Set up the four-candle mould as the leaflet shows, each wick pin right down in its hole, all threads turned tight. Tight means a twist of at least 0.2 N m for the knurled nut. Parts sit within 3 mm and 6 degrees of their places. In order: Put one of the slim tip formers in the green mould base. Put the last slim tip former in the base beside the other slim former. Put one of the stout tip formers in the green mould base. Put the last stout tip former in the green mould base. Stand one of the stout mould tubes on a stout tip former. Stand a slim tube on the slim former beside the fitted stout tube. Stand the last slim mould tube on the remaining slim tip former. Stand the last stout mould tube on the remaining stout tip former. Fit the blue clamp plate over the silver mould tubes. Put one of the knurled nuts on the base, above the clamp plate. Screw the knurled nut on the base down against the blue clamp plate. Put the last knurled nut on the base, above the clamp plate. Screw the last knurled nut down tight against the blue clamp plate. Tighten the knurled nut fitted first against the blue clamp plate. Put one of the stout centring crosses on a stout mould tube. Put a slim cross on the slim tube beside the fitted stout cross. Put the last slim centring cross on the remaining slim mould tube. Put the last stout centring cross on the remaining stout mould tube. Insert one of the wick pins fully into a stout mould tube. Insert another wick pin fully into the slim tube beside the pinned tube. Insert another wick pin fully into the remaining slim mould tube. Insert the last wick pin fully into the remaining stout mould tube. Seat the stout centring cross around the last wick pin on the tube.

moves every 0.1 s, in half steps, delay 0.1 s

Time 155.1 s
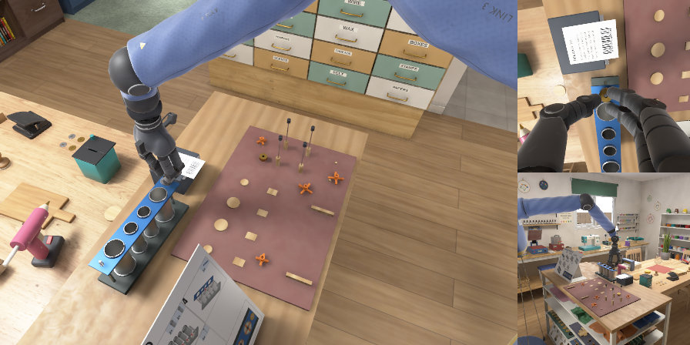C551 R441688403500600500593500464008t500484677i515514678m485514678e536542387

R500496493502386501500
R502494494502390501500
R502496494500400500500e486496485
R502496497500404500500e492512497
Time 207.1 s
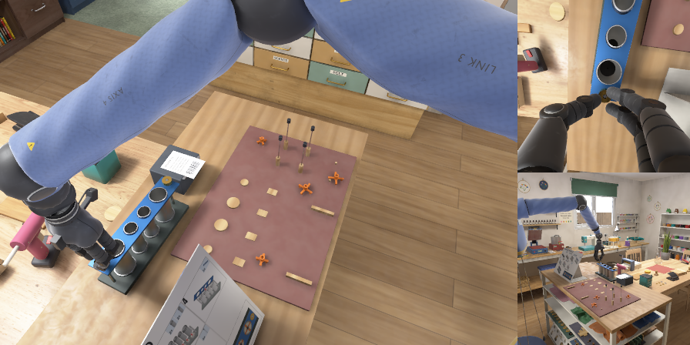C551 R413689342500600500597500476007t500485676i515514678m485514678e509545354

R500496500500496500500
hold
hold
hold
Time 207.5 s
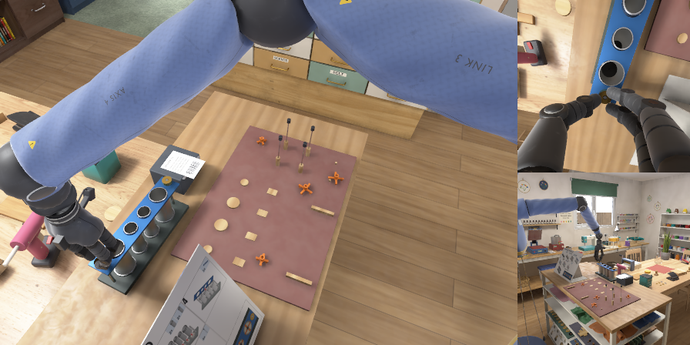C551 R413688342500600500598500478007t500485676i515514678m485514678e509545354

hold
R501508496e497524500
R499516494500504500500e494538498
R501514496500528500500
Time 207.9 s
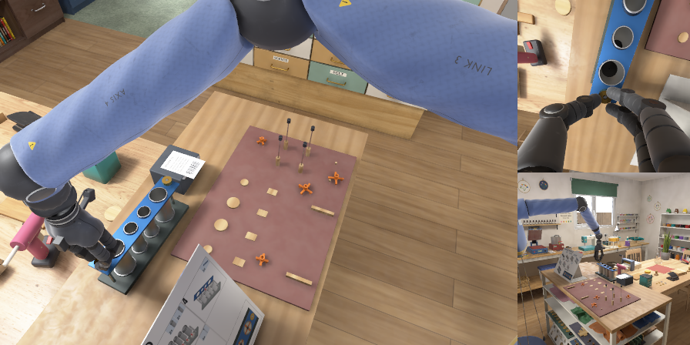C551 R413690342500600500597500475007t500485676i515513677m485514678e509548355

R500510497500558500500
R500508497499586502500
R501508498499604502500i500503502
R504506498499612502500i500505503
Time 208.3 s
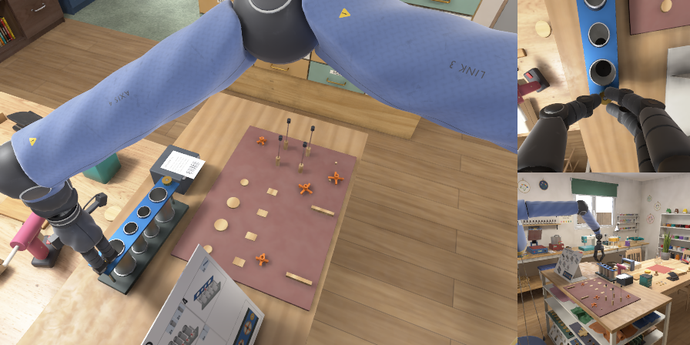C551 R413690342500600501569501428005t500485676i515509675m485515679e511556359

R504506498499612502500i500507504e508556519
R505506496499612502500i500509505
R504506495499610502500i500511505m500498499e506548509
R505506496499608502500i500512505
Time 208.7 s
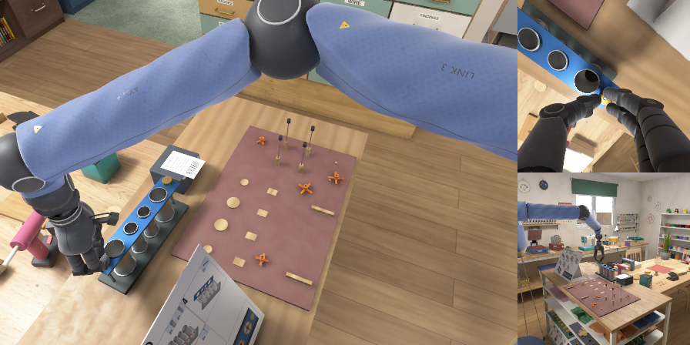C551 R414690342499600500495500400004t500485676i515507675m485515678e514565364

R505506496499606502500i500514506
R504506495497608500500i500515506
R505506494498608499500i500516506m500497499e501544496
R505506494500608500500i500517506e502540497
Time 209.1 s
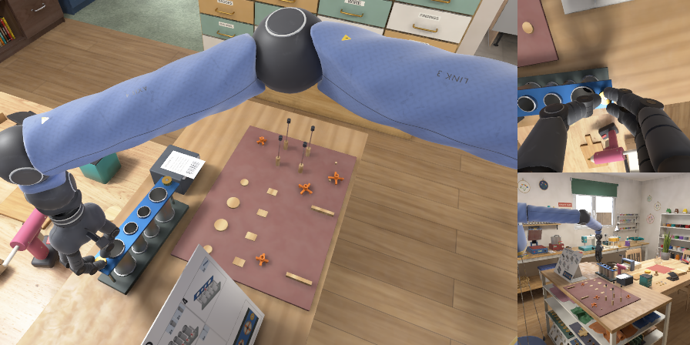C551 R414690342499600500426500432005t500485676i515509676m485516679e516573366

R503508492500604500500i500517507m500496499e501540496
R502508494500604500500i500518507m500495499
R502508494500604500500i500519507
R500508493500602500500m500494498
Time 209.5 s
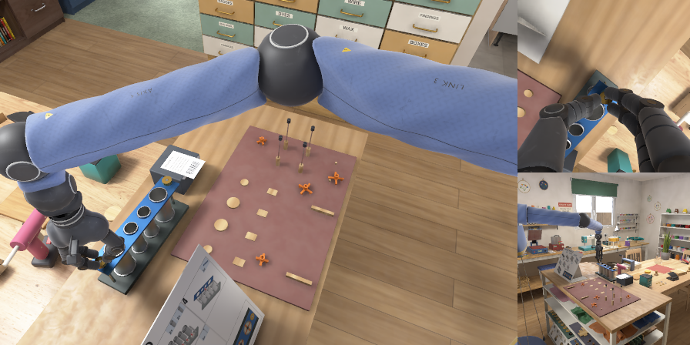C551 R415690341499600500400499501006t500485676i515510677m485517679e517580367

R499508494500604500500i500520506
R499510494500602500500i500520506m500494497e495526486
R500508497500590500500i500521506m500493497e494496491
R500508497500572500500i500522507m500493497e492480491
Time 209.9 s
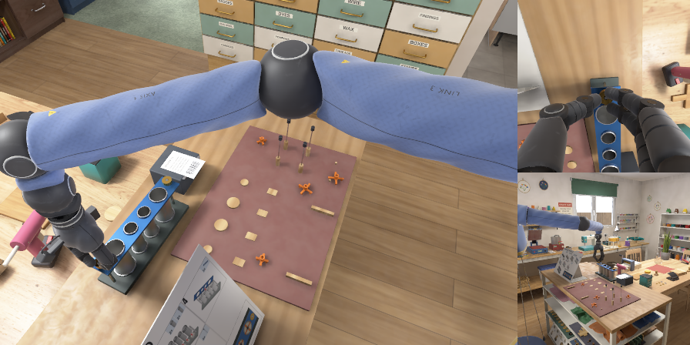C551 R414690341499600500425499566006t500485676i515511677m485516679e517583366

R501508498500542500500i500523507e489484492
Rm500493497
Ri500524507m500492497
hold
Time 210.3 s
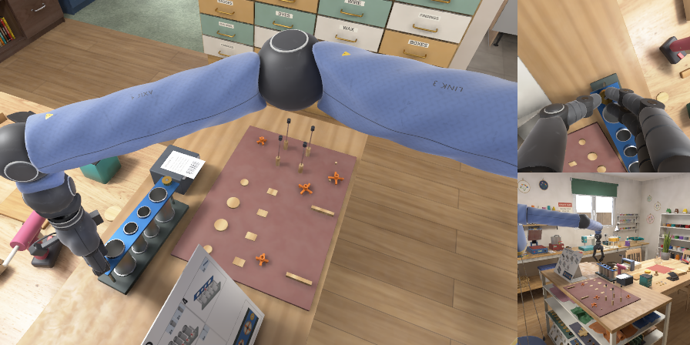C551 R414690341499600500438499578006t500485676i515511677m485516679e517580367

R501506498t500495500i500530506m500497497
R501494498t500489500i500539505m500504497
R500486500501496498500i500539504m500506498e492476491
R500488500501474498500i500510499m500508501e482442487
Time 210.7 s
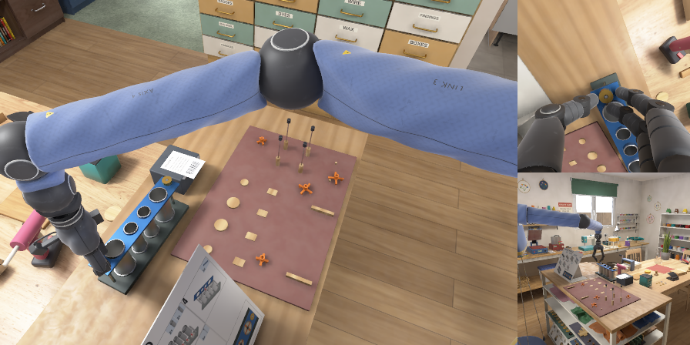C551 R414689341499600500437499578033t500476677i515544682m485518676e517578367

R501488498501446498500i500485497m500506502e484436485
R504492495501422498500i500480497m500504502e488454486
R504494498500408500500i500485498e492470491
R503498500500402500500
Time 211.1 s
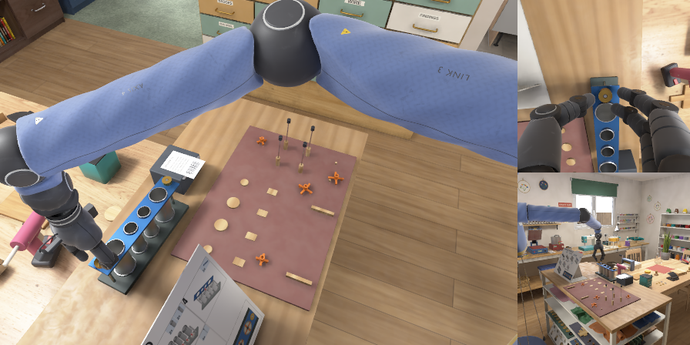C551 R415688341500600501407500536030t500474677i515528679m485524678e515567366

R500496503500406500500i500497499e488468486
R501502498501418498500
R498496499502436501500e492492491
R501506496500464500500
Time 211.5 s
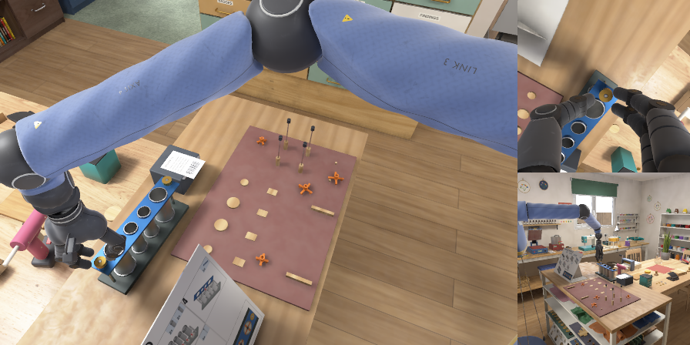C551 R414688342499600500404499473029t500474677i515525678m485525678e514561364

R502514497
R502514497
hold
hold
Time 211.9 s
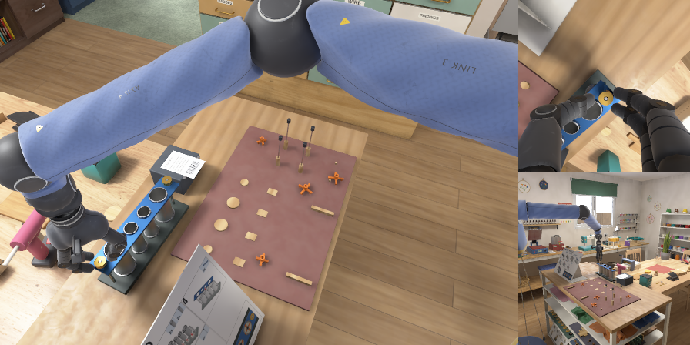C551 R415690342500600500404500472029t500474677i515525678m485525678e514562364

hold
hold
R501498496
R500504497
R500508497
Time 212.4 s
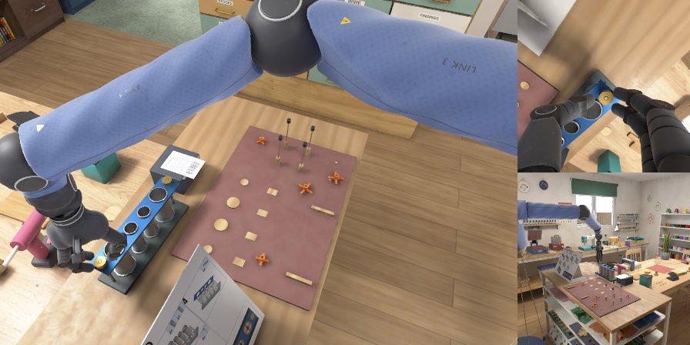C551 R414691342500600500404500472029t500474677i515525678m485525678e514562364

hold
R501500498
hold
hold
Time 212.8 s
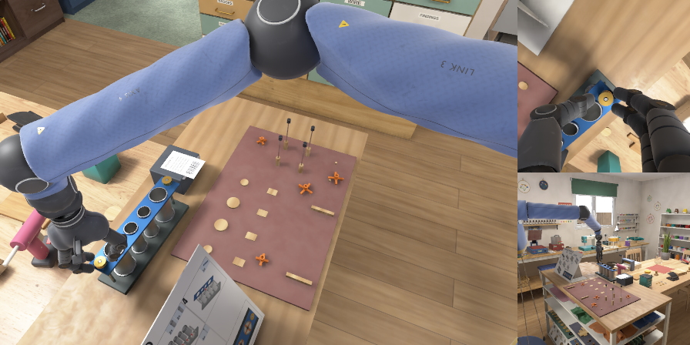C551 R414691342500600500404500472029t500474677i515525678m485525678e514563364

R501498496t500504500i500496500m500495500
Rt500505500i500495500
Rt500505500i500495500m500494500
Rt500505500i500495500m500494500
Rt500505500i500495500m500494500
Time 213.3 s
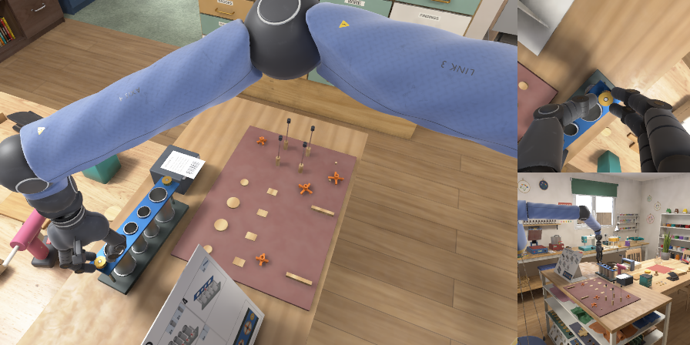C551 R414691342500600500404500472019t500479676i515520678m485520678e514563363

Rt500505500i500499500m500500499
Rt500504498i500497499m500495498
Rt500512494i500490496m500488495
Rt500517492i500485494m500484494
Rt500511495i500490496m500489496
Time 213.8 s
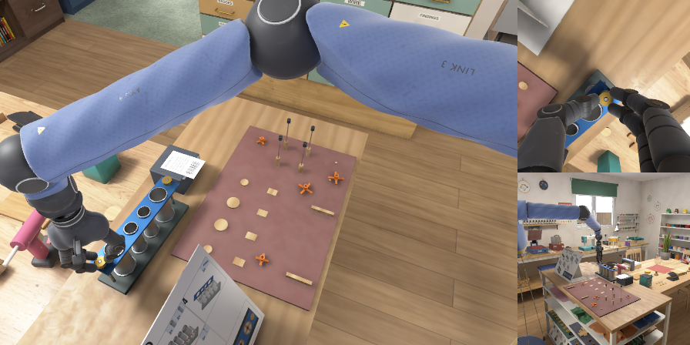C551 R414691342500600500404500472009t500484675i515517677m485515677e514563364

Rt500504499i500494498m500493498
Rt500503499i500494498m500492497
Rt500504499i500493498
Rt500505498i500493497
Ri500492497m500491497
R504504498502502501500t500506497m500490496
R504504498500516500500
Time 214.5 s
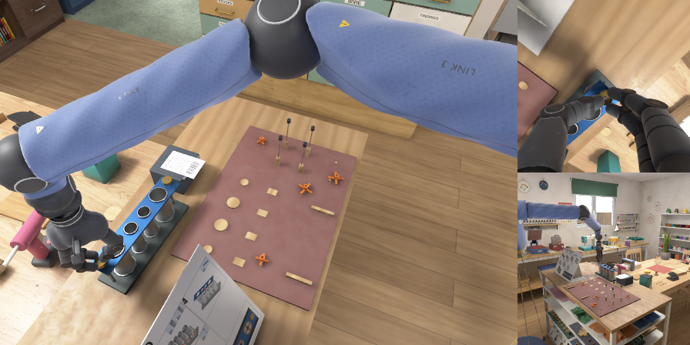C551 R414691342499600500404500472002t500490673i515515677m485514677e514563364

R504504498500530500500t500508497i500490496m500489496
R502504497500538500500
R502504497500538500500t500509496i500489496m500488495
R502504497500538500500
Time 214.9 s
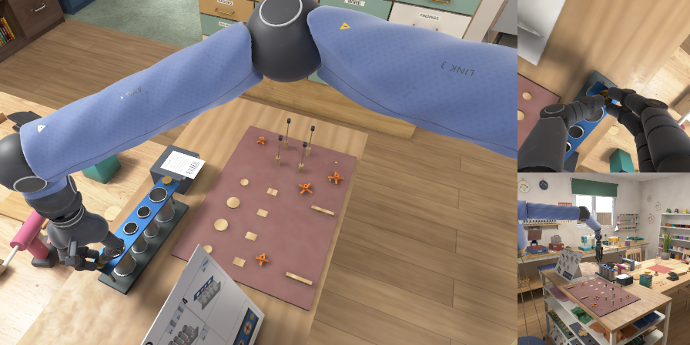C551 R414691342499600500400499493002t500490673i515515677m485514677e514566364

R502506497500540500500t500510495i500488495m500487494
R502506497500542500500e499520494
R502504497500542500500t500512495i500487495m500486494
R502504497500540500500
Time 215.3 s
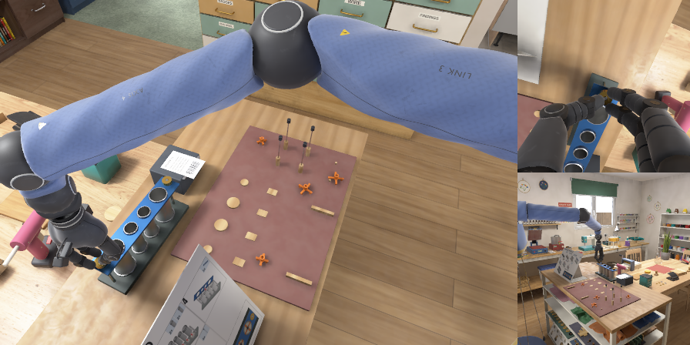C551 R414691341499600501402499521002t500490673i515515677m485514677e515569365

R504506498500540500500t500513494i500486494m500484493
R504506498500540500500
R504506498500538500500
R504506501500526500500
